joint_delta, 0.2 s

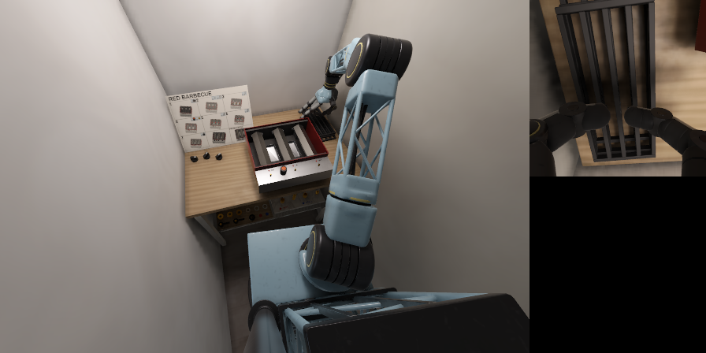R joints 21 53 6 69 -6 59 -103, 857 -258 89, -1 -1 -100, 2 100 -1, 14, tips 0 -20 158, 30 125 156, 0 17 160, -30 122 159. Torso joints 498. Base. Camera 9 194 795, 53 -7 -84, -13 -99 0

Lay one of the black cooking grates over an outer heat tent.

R506508510499490489465500t500500500i500499500m500500499r500503497 B500500500
